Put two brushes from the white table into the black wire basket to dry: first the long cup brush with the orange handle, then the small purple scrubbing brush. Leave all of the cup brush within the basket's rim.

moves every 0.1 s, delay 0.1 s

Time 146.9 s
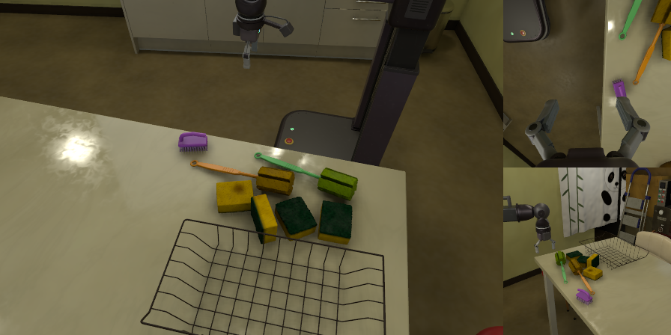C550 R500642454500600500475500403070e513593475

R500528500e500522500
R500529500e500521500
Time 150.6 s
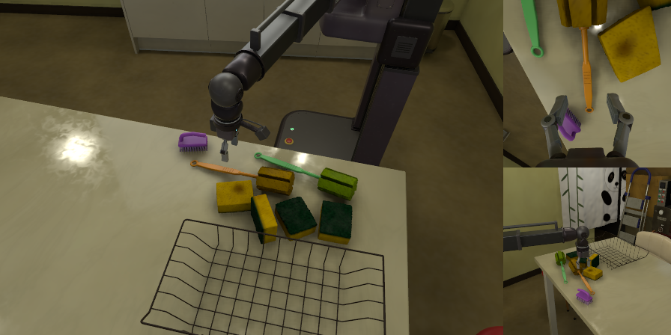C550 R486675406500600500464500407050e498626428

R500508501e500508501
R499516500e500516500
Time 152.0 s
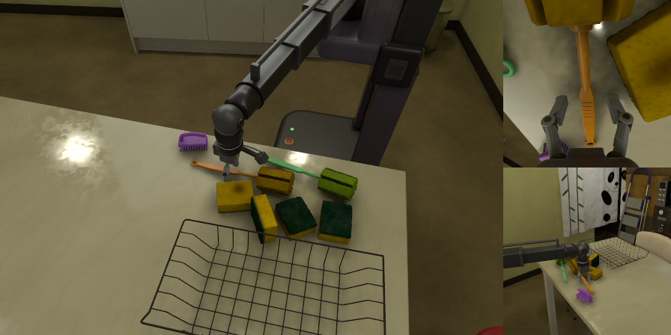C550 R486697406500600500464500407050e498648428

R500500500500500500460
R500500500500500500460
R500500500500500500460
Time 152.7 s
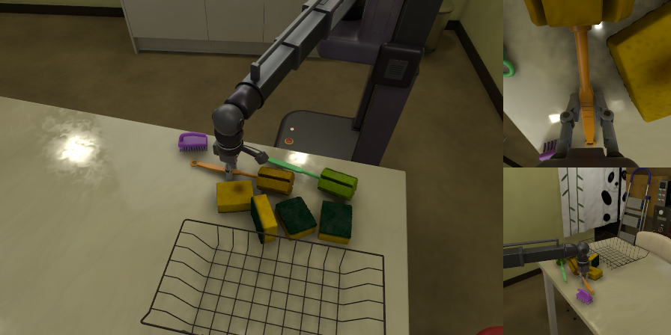C550 R486697406500600500464500407016e498648428

hold
R499499500
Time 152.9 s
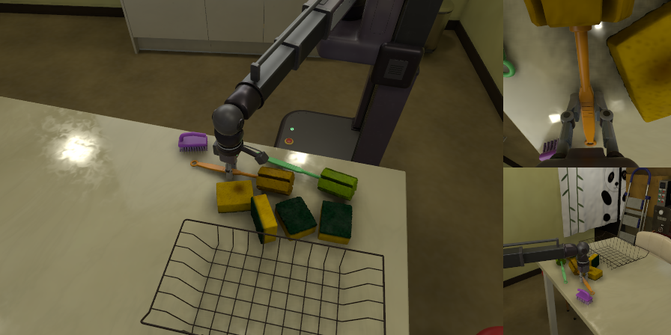C550 R486697406500600500464500407016e498648428

R499495500e500495500
R500488500e500488501
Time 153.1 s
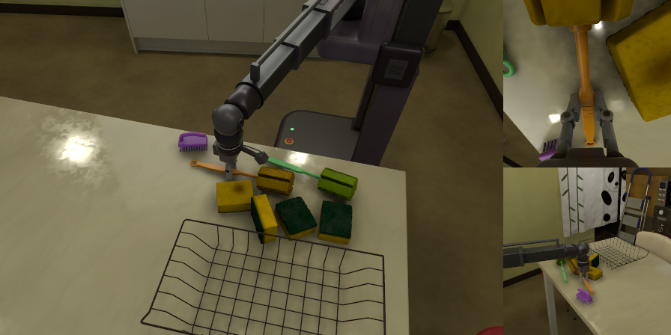C550 R486696406500600500464500407016e497647428

R500480501e500482501
R500474501e500478501
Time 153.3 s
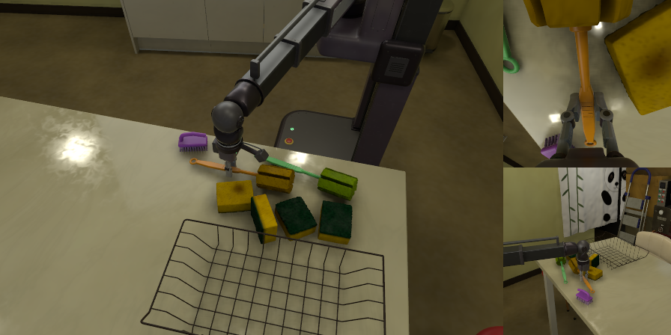C550 R486692406500600500464500407016e498643428

R500471500e500478500
R500472500e500478500
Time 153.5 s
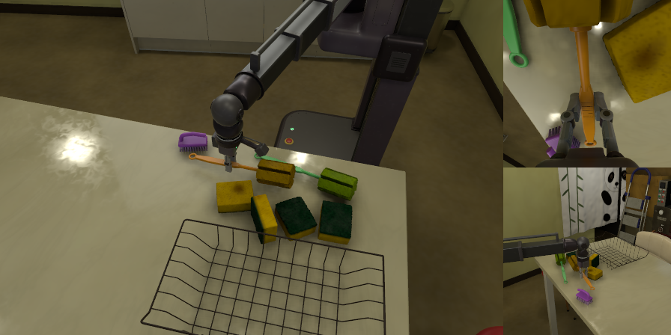C550 R486687406500600500464500407016e498638428

R500471500e500479500
R500472500e500479500
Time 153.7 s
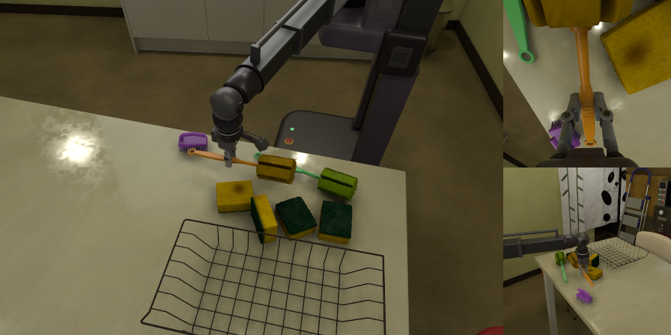C550 R486682406500600500464500407016e498633428

R500472500e500479500
R500475500e500479500
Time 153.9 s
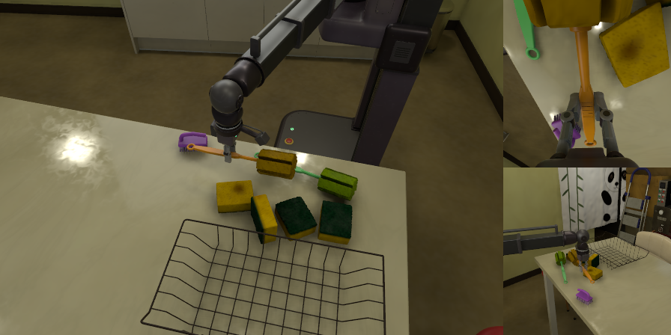C550 R486677406500600500464500407016e498628428

R500480500e500481500
hold
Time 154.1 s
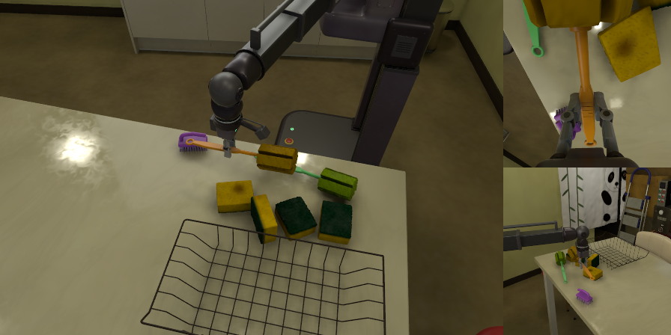C550 R486672406500600500464500407016e498624428

hold
hold
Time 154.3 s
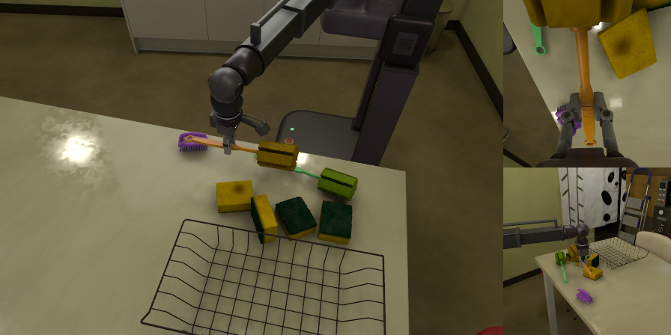C550 R486672406500600500464500407016e498623428

hold
hold
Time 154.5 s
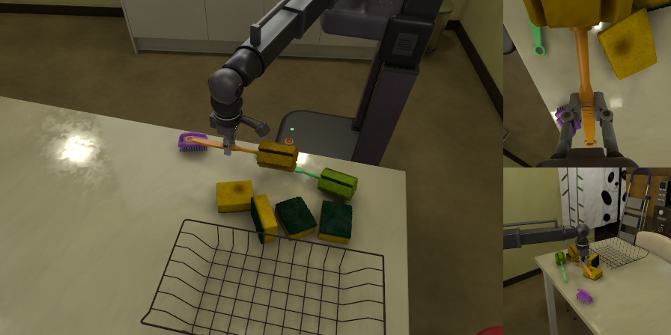C550 R486672406500600500464500407016e498623428

R502499488498500500500
R504499473497499501500
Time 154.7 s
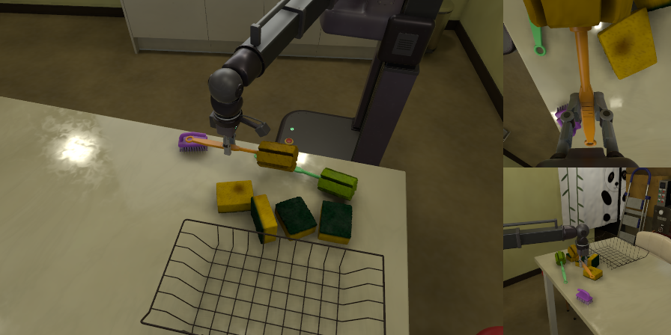C550 R486672404500600499464499407016e498623426

R506500460496499502500
R508500451495499502500
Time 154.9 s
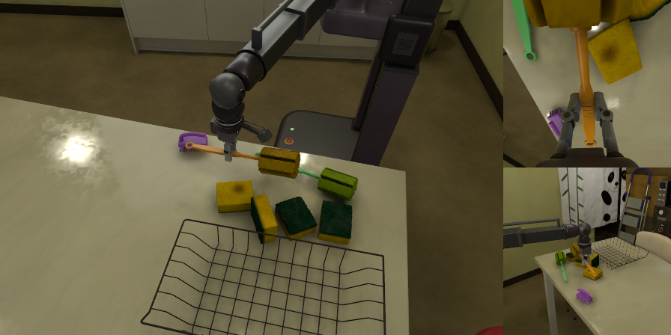C550 R487672395498600496465496406016e499623419

R509499448494498502500
R510498447493498502500
